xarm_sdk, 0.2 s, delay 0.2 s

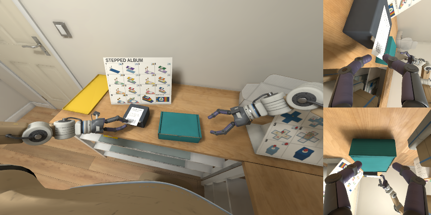R 416 -168 115, -4 67 -74, -100 -6 0, 66, tips 0 -41 146, 0 41 147. L 345 267 84, 53 -74 -43, 25 -34 90, 22, tips 0 20 146, 0 -19 147. Base. Head 12 50. Camera 95 17 573, 63 13 -77, 21 -98 0
right.set_servo_cartesian([415.7, -167.7, 114.9, -179.8, 42.1, -86.2])
right.set_gripper_position(443)
right.move_thumb(0.0, -41.2, 146.2)
right.move_index(0.0, 41.2, 146.9)
left.set_servo_cartesian([345.3, 267.4, 83.5, 115.2, 0.4, 35.8])
left.set_gripper_position(150)
left.move_thumb(0.0, 19.6, 146.2)
left.move_index(0.0, -19.3, 146.7)
base.move(0.0, 0.0, 0.0)
head.move(11.9, 50.1)

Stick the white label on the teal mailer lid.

right.set_servo_cartesian([415.7, -167.7, 115.0, -179.8, 42.2, -86.2])
right.set_gripper_position(442)
right.move_thumb(0.0, -41.7, 146.3)
right.move_index(0.0, 41.3, 147.1)
left.set_servo_cartesian([359.2, 246.8, 79.9, 115.2, 0.3, 35.9])
left.set_gripper_position(55)
left.move_thumb(0.0, 12.7, 145.2)
left.move_index(0.0, -11.6, 145.3)
